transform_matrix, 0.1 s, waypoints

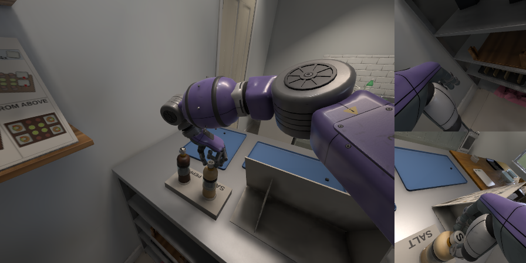R 510 -94 1097, 0 0 -100, -19 -98 0, 23, tips 15 27 125, 24 65 126, 6 66 126, -11 43 56. L 304 200 654, 0 -1 -100, -96 -30 0, 96, tips 15 12 123, 21 -106 124, 4 -106 125, -13 -107 122. Base. Head -6 29. Camera 130 -9 1430, 87 -9 -48, -10 -100 0
right matrix: 0.982 -0.186 -0.001 0.510 -0.186 -0.982 0.002 -0.094 -0.001 -0.002 -1.000 1.097; gripper: 0.023; thumb: 0.015 0.027 0.125; index: 0.024 0.065 0.126; middle: 0.006 0.066 0.126; ring: -0.011 0.043 0.056
left matrix: 0.295 -0.955 0.001 0.304 -0.955 -0.295 -0.006 0.200 0.006 0.001 -1.000 0.654; gripper: 0.096; thumb: 0.015 0.012 0.123; index: 0.021 -0.106 0.124; middle: 0.004 -0.106 0.125; ring: -0.013 -0.107 0.122
base: 0.000 0.000 0.000
head: -0.099 0.498

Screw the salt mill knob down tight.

right matrix: 0.998 -0.057 -0.001 0.510 -0.057 -0.998 0.003 -0.094 -0.001 -0.003 -1.000 1.098; gripper: 0.030; thumb: 0.015 0.023 0.125; index: 0.024 0.070 0.126; middle: 0.006 0.071 0.126; ring: -0.011 0.042 0.058
left matrix: 0.297 -0.955 0.002 0.303 -0.955 -0.297 -0.003 0.200 0.003 -0.001 -1.000 0.654
base: -0.001 0.000 0.000
head: -0.097 0.496
